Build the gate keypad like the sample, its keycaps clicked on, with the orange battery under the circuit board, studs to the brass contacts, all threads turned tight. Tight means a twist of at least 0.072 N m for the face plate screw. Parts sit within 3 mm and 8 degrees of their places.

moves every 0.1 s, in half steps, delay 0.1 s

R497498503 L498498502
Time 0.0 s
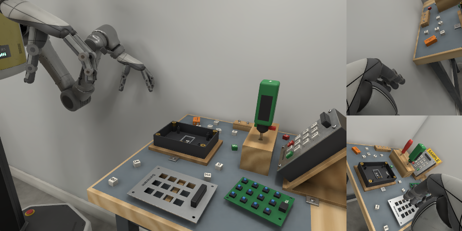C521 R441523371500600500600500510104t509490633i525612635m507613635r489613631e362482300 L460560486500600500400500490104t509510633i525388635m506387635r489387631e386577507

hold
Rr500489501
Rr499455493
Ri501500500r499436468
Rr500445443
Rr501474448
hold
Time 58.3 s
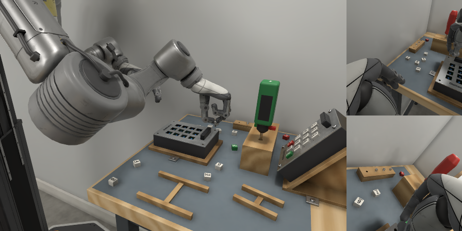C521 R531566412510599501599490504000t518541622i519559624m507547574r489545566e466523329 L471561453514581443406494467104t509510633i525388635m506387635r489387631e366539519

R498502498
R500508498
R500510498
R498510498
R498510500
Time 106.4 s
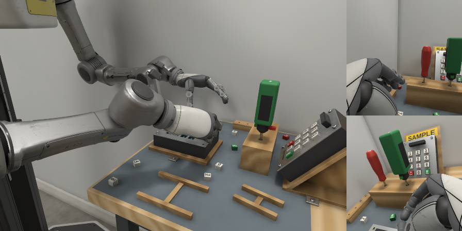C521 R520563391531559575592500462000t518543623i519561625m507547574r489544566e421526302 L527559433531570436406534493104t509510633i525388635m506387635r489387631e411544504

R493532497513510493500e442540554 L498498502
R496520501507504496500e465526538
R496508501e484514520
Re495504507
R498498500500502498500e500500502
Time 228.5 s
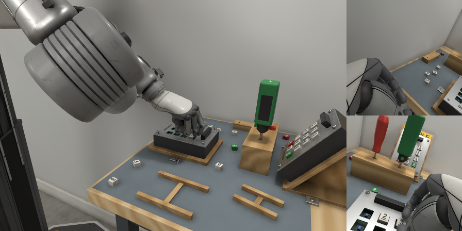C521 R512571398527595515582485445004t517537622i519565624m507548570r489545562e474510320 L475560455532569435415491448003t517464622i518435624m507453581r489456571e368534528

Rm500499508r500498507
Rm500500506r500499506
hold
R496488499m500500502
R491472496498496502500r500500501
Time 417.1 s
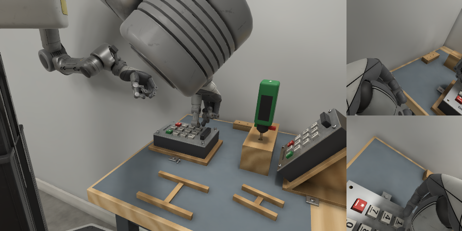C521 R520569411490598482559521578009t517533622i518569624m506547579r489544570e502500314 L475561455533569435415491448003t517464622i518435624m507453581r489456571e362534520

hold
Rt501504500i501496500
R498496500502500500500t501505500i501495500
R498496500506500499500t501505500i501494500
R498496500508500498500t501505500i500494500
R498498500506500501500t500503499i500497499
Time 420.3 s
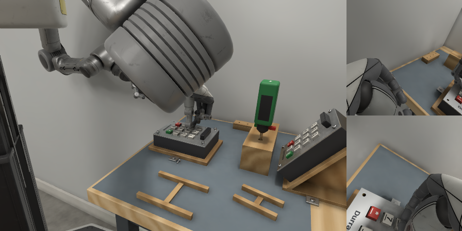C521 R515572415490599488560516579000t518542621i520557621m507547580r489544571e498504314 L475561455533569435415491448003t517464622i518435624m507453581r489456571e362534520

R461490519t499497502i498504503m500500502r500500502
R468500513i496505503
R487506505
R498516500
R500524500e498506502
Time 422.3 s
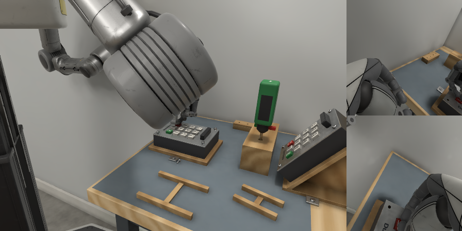C521 R504571420490599488560516579000t519543621i520557621m507547579r489544571e496511318 L475561455533569435415491448003t517464622i518435624m507453581r489456571e362535520

R473490453t501514495i502488494m500500497r500500497e482478457
R478500464t499496502i499505503m500500502r500500503
R491508488
R500518500m500500505
R500524502
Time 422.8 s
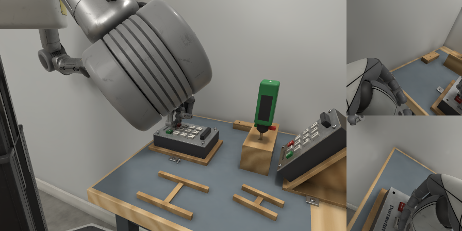C521 R501571413491599488560515579000t518543622i520558622m507546578r489544570e493508312 L475560454533569435415491448003t517464622i519435624m507453581r489456571e362535520

Ri499504503
Rt500502501i500501502m500501500
R499502496t501510498i501494498m500500497r500500497
R503488495t501518494i502487494
R520488487t502519492i503485491m500500496r500500497
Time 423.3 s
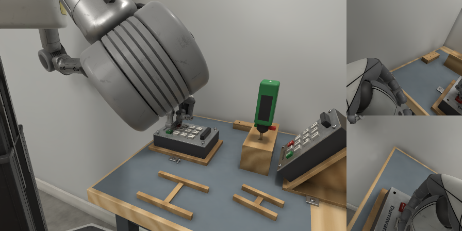C521 R501571414490599488560516579000t518542621i520556621m507547579r489544571e493509312 L475561455533569435415491448003t517464622i518435624m507453581r489456571e362535520

R533492480t499497502i498505503m500500502r500500502
R523500485i498505503
R507504494m500500502
R498514500m499500501
R498524500i499503501
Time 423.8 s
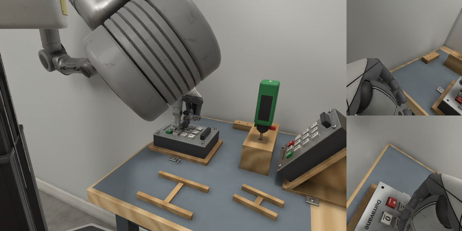C521 R506571411490599487560516579000t518542623i520558623m507547579r489544571e494505309 L475560454533569435415491448003t517464622i518435624m507453581r489456571e362535520

R498522498i499504502
R497518497t500500501i499504502
R497504497t500504499i500499500m500501499r500500499
R501490496t501510497i501493498m500500497r500500497
R518488488t501516494i502487494m500500496
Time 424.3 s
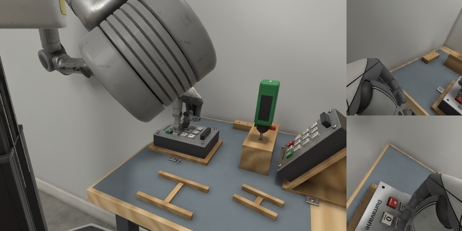C521 R506571411490599488560516579000t518541621i520558621m506547580r489544571e494505309 L475561455533569435415491448003t517464622i518435624m507453581r489456571e362535520

R533492480t501512495i502489494r500500497e513468487
R523500485t499497502i499505503m500500503r500500503
R507506494
R498516500
R498522500r500500501
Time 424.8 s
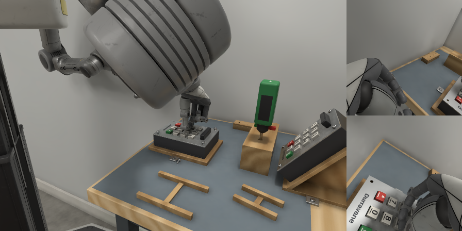C521 R511571408490599488560516579000t518543622i522557623m506547579r489544570e496501307 L475560454533569435415491448003t517464622i518435624m507453581r489456571e362535520

R498522498
R497518497i498506503
R497504497t500501501i499502502
R497490497t500505499i500497500m500500497r500500497
R500488498t501509497i501493497
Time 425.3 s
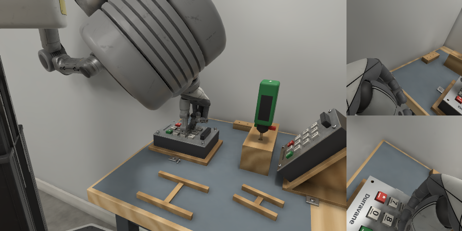C521 R511571408490599488560516579000t518542621i520556621m507547580r489544571e495501307 L475561455533569435415491448003t517464622i518435624m507453581r489456571e362535520

R498492498t500499501i499503502m500500501r500500501
Rr500500502
Ri499504502
hold
R498498502e478526501
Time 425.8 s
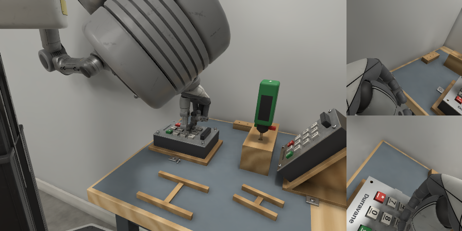C521 R511570408490599487560516579000t518542622i519559624m507547580r489544571e495501307 L475560454533569435415491448003t517464622i518435624m507453581r489456571e362535520

Re451554501
Re435568504
Re431572511
Re428574518
Re424574527
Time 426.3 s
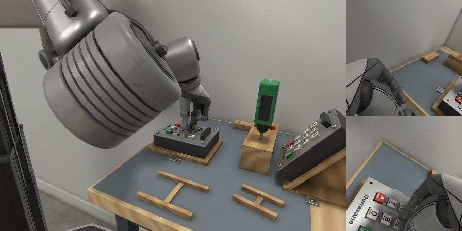C521 R511570408490599488560516579000t518541623i519560624m507547580r489544571e483514308 L475561455533569435415491448003t517464622i518435624m507453581r489456571e362534520

Re422574538
R511500493e447548528
R531500483e487510507
R531500483e507492494
R516504490e505496497
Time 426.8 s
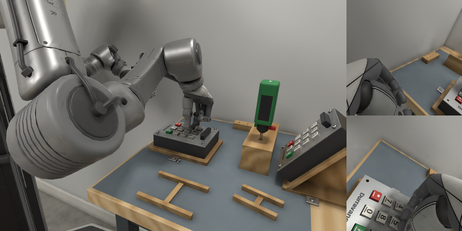C521 R515570406490599488560516579000t518541623i519560624m507547580r489544571e469527313 L475560455533569435415491448003t517464622i518435624m507453581r489456571e362534520

R502512498
R498522498
R496524499i499503502
hold
R497510497t500502500i499501501m500500499
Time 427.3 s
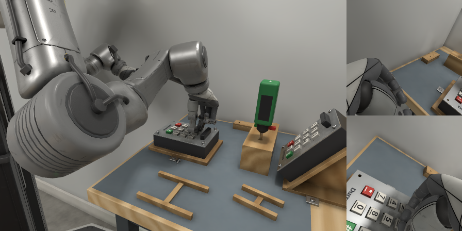C521 R517571406491599488560515579000t518541622i520557622m507547580r489544571e469526313 L475560455533569435415491448003t517464622i518435624m507453581r489456571e362534520

R497494495t500506498i500497499m500500497r500500498
R487488480t501511496i502492496m500500496r500500497
R474490459t501511496i502491496r500500497
R472496459t499498502i499504503m500500502r500500502
R485504479i499504503
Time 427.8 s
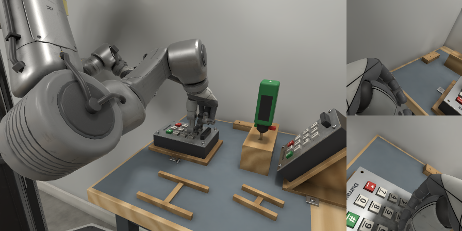C521 R515570401490599487560516579000t519544620i521556621m507547577r489544569e467524309 L476561455533569435415491448003t517464622i518435624m507453581r489456571e362535520

R497514495i499504502
R500522502i499502500
R498524500t500499500i499503502m500500501
Ri498504503
R497510497t500502500i499501501r500500499
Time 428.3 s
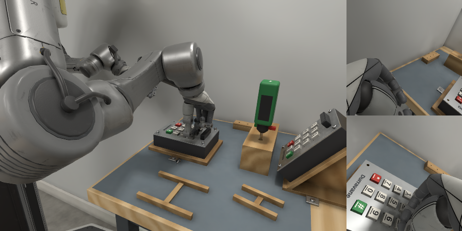C521 R513571399491599488560515579000t518540621i520556621m507547580r489544571e464524307 L475560455533569435415491448003t517464622i518435624m507453581r489456571e362534520

R497494497t501508498i501496499m500500497r500500497
R484488503t501514495i502490495
R465490516t501513495i502489494m500500496r500500497
R463496518t500497502i499504503m500500502r500500502
R480502511i499505503
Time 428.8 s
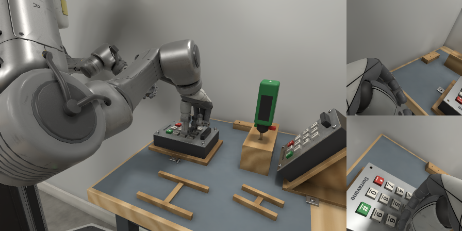C521 R510570400490599487560516579000t519545621i520555621m507547577r489544568e463525307 L476561455533569435415491448003t517464622i518435624m507453581r489456571e362535520

R495512503
R500522500
R500522498i499503502
R497520497i499504503
R497510497t500502500i500501501
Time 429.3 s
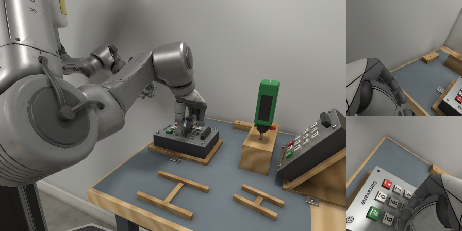C521 R508571402491599488560515579000t518540621i520557621m507547580r489544571e462526309 L475560455533569435415491448003t517464622i518435624m507453581r489456571e362534520

R497494497t500507498i500496499m500500497r500500497
R486488503t501512496i502491496
R467490516t501511496i502490495m500500496r500500497
R463496518t500498501i499504502m500500502r500500503
R480502511t499497502m500500504
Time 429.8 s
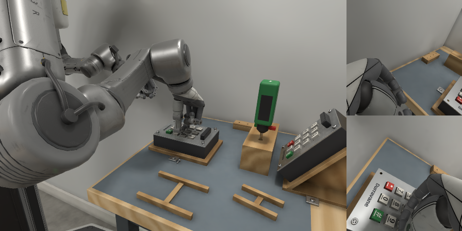C521 R505570403490599487560516579000t519544621i521555621m507547576r489544568e461527309 L475561455533569435415491448003t517464622i518435624m507453581r489456571e362535520

R494512501
R500522498i499502501r500500501
R500522498
R497520497i499504503
R497510497t500502500i500501501m500501499r500500499
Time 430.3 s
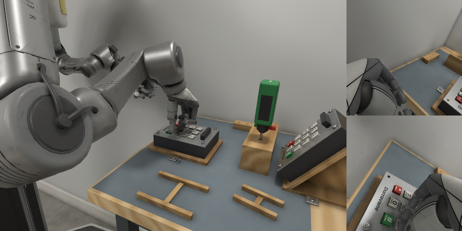C521 R503571405491599488560515579000t518541621i520557621m507546580r489544572e459528311 L475560455533569435415491448003t517464622i518435624m507453581r489456571e362534520

R497494497t501508498i501495499m500500497r500500497
R486488503t501513495i502490495m500500496
R467490516t501512495i502489495r500500497
R463496516t500497501i499504502m499500502r500500502
R479504509t499497502m499500504
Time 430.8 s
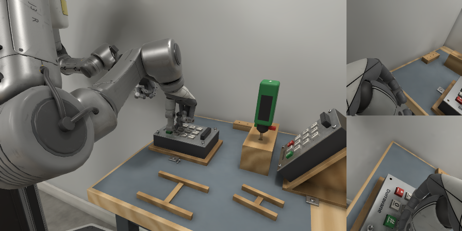C521 R498570406490599488560516579000t519545621i521556622m507547576r489544568e457530312 L475561455533569435415491448003t517464622i518435624m507453581r489456571e362535520

R495512503i498504502
R500522500
R500522498
Rt500500501i499504503
R499510496t500502500i500501501m500501499
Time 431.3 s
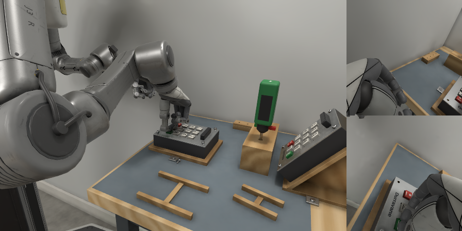C521 R497571407491599488560515579000t518541621i520557621m506546580r489544571e456531313 L475560455533569435415491448003t517464622i518435624m507453581r489456571e362534520

R499494496t500507498i500496499m500500497r500500497
R499476496t501512496i502491496m500500496
R498458498t501511496i502490495r500500497
R496448499t499497502i499504503m500500503r500499502
R498444500
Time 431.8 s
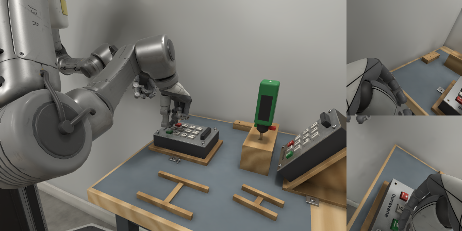C521 R497566407490599488560516579000t519545621i521556621m506547576r489544568e459530313 L475561455533569435415491448003t517464622i518435624m507453581r489456571e362535520

R502448508502498498500i498504502r500500503e480536547
R501462506500498498500e395588618
R495482497498500500500e384582624
R492494493497502503500e437536569
Re486508521
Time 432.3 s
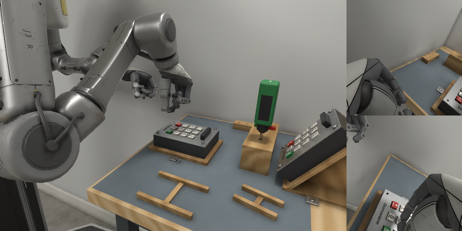C521 R498556407491599489559515579000t518541623i519560624m507547580r489544571e444542330 L475561455533569435415491448003t517464622i518435624m507453581r489456571e362535520

hold
hold
hold
R496500501
R498500502 L496498501 B499500498
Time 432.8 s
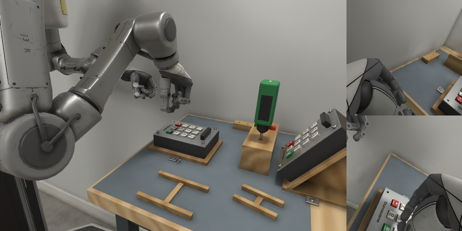C521 R498556407490599487560516579000t518541623i519560624m507547580r489544571e442543332 L475561455533569435415491448003t517464622i518435624m507453581r489456571e362534520

R503498505500498500500 L499500504500498500500 B499501496
R506498509500496500500 L501500506500496500500 B498503493
R509500512500496500500 L502500508500496500500 B496503489
R510500516502494500500 L501498512500494500500 B495504486
R510498516502492498500 L499498513500494500500 B495505485
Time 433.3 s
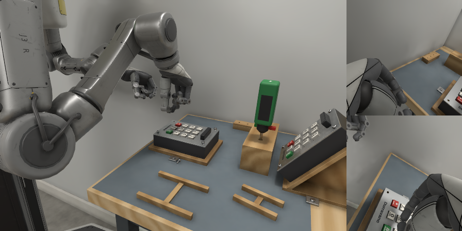C521 R498556407490599487560516579000t518541623i519560624m507547580r489544571e442543333 L475561455533569435415491448003t517464622i518435624m507453581r489456571e363534520

R513498520500492498500 L501498512500492500500 B494505483
R515498523500492500500 L503500516500492500500 B493505480
R518498525500492500500 L504500518502492500500 B493506479
R518498525500492500500 L502498518502492500500 B493507478
R516498527500492500500 L502498518500490500500 B493507477
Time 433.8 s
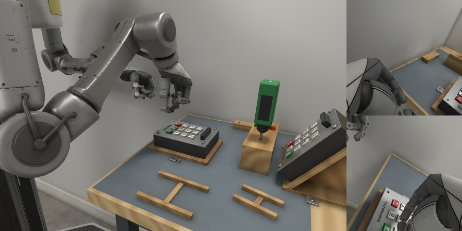C521 R498556407491599487559516579000t518541623i519560624m507547580r489544571e440543335 L475561455533569435415491448003t517464622i518435624m507453581r489456571e364535522

R518498527502492500500 L502500518500490498500 B493507477
R520498526502492500500 L502500518500490498500 B492507477
R518500525500492500500 L504498518500492500500 B492507478
R515498523500492498500 L503498516500492500500 B493506479
R515498521502492500500 L503498516500492500500e498502500 B494506481
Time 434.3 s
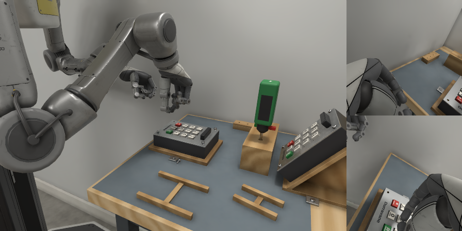C521 R497556407490599487560516579000t518541623i519560624m507547580r489544571e437543337 L475561455533569435415491448003t517464622i518435624m507453581r489456571e365535524

R515498519502492500500 L503500514500492500500e498502500 B494505482
R514500517500494500500 L503500512500494500500 B495505484
R509498514500494500500 L500498508500494500500 B496504487
R507498511 L499498506 B496503489
R504498507 L499498506502498500500 B497502492
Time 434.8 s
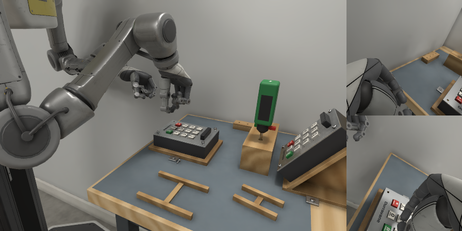C521 R497556407490599487559516579000t518541623i519560624m507547580r489544571e435543339 L475561455533569435415491448003t517464622i518435624m507453581r489456571e368535527

R500498502500498500500 L498498502502498500500 B499501495
R500500500
R502500500
hold
hold
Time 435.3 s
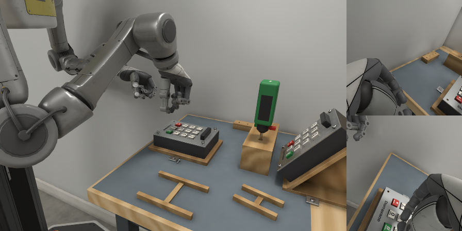C521 R498556406490599487560516579000t518541623i519560624m507547580r489544571e434542339 L475561454532569435415491448003t517464622i518435624m507453581r489456571e368536527

R498496498500498500500
R497484497501488496500t499497500i499503500
R498472492500476492500t499495500i499505500
R503474479502462489500
R507484466503448487500
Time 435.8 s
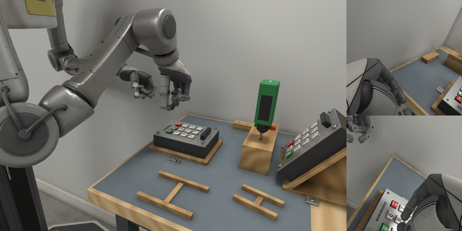C521 R498552406496599486550514586001t518538623i519563624m507547580r489544571e438540333 L475561454533569435415491448003t517464622i518435624m507453581r489456571e368536527

R507502457507440486500
R507516459509438486500e496468427
R506524462511438485500e494468436
R505528466513438487500e499466439
R506530470514438489500e507464447
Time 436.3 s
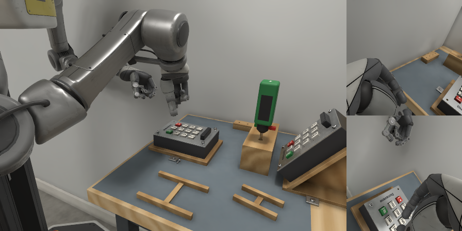C521 R501555397514599494503505600003t517536623i518565624m507547580r489544571e438533318 L475560454533569435415491448003t517464622i518435624m507453581r489456571e368536527

R506532470514438489500e515464458
R506534472516438490500e522468469
R507536474517436494500e531474483
R507538476518436496500
R507542478518438498500
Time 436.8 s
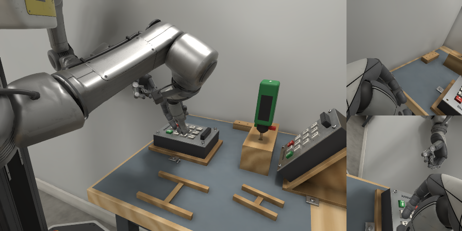C521 R503564390520596518447495584003t517536623i518565624m507547580r489544571e442524308 L475561454533569435415491448003t517464622i518435624m507453581r489456571e368536527

R506548480516440500500
R507550484515446501500
R504546491511462502500
R500538498504480501500
R496522501500492500500
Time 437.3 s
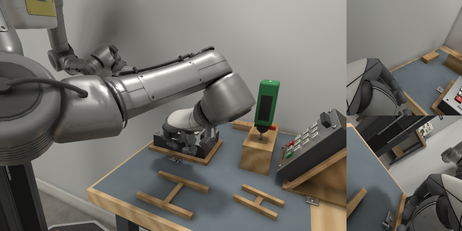C521 R504576386505592540413485547003t517536623i518565624m507547580r489544571e453521312 L475561454533569436415491448003t517464622i518435624m507453581r489456571e368536527

hold
hold
hold
R500506500
R500514502
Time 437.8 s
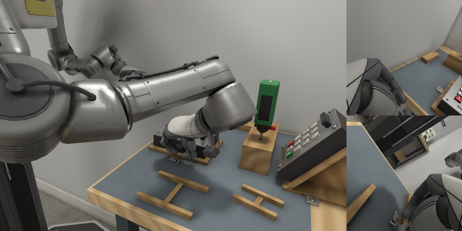C521 R504579386504591540411484543003t517536623i518565624m507547580r489544571e454522314 L475560454533569435415491448003t517464622i518435624m507453581r489456571e368536527

R500516502
R498516502
hold
R498502500
Ri500501500
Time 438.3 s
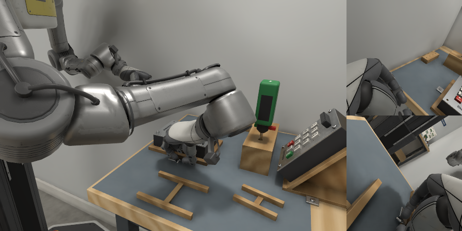C521 R504583387504591540411484544003t517536623i519565624m507547580r489544571e454523316 L475560454533569435415491448003t517464622i518435624m507453581r489456571e368536527

hold
Rt500502500i500498500
Rt501506500i500495500
hold
Rt501506500i501495500
Rt501505500i501495500
Ri501495500
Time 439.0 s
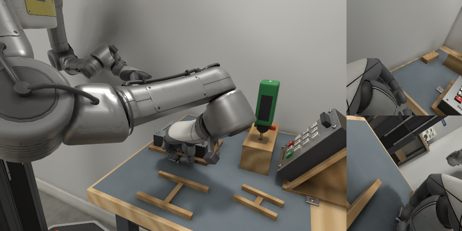C521 R504583387504591540411484544000t518542623i519563624m507546580r489544571e454523316 L475560454533569435415491448003t517464622i518435624m507453581r489456571e368536527

Rt500501500i500499500
Rt500504498i500497498m500501499r500500499
Rt501506497i501495497m500500497r500500497
R500500498t501506497m500500496
Rr500500497
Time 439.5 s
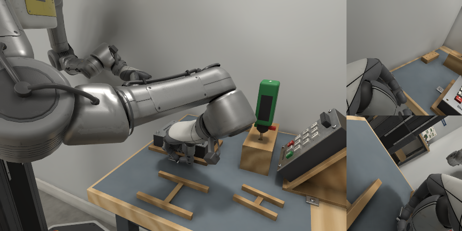C521 R504583387504592540411484544000t519544623i519561624m507547579r489544570e455523316 L475561454533569435415491448003t517464622i518435624m507453581r489456571e368536527

R502500498m500500497r500500497
Rt500505498m500500497r500500497
R503500497m500500497r500500497
R503500497t500505498m500500497r500501497
R503500497
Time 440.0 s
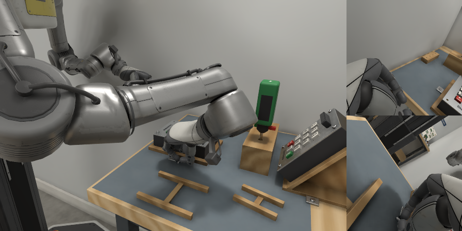C521 R505583386504591540411484544000t519545622i519562624m507547574r489544566e455523316 L475560454533569435415491448003t517464622i518435624m507453581r489456571e368536527

R503500497m500501497r500501498
hold
hold
Rr500501499
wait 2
R500498500
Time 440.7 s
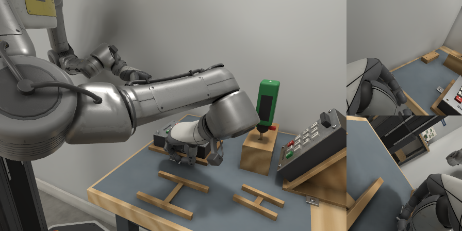C521 R506583386503592540411484544000t519545622i519562624m507548570r489546562e455522316 L475560454533569435415491448003t517464622i518435624m507453581r489456571e368536527

R502496498
R501496494t500503499
R498496490t500502499i500496498m500500501r500500501
R493496485500510500500m500500502r500499502
R489496480500520500500m500500503
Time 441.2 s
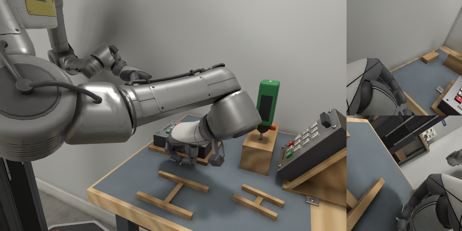C521 R506583384504592540411484544000t519545622i520560624m507548570r489546562e455522315 L475561454532569435415491448003t517464622i518435624m507453581r489456571e368536527

R487498476500528500500t500502499r500499502
R487498476500532498500
R487500480502534500500t500503499
R488500484502534500500t500503499i500497499m500500499
R492500490500530500500t500504499r500501499
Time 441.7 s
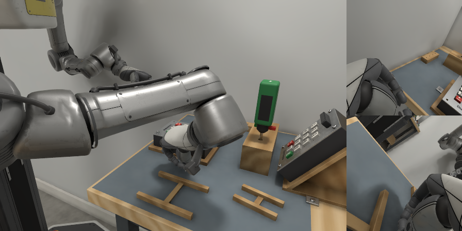C521 R504583378514592538425484565000t519546622i519559623m507548573r489545565e443523307 L475560454533569435415491448003t517464622i518435624m507453581r489456571e368536527

R492502493500524500500t500502500i500498500m500500498r500501498
Rm500501500r500500499
R496498501502504498500m500500501r500499501
R498498500t500503499i500497499m500500502
hold
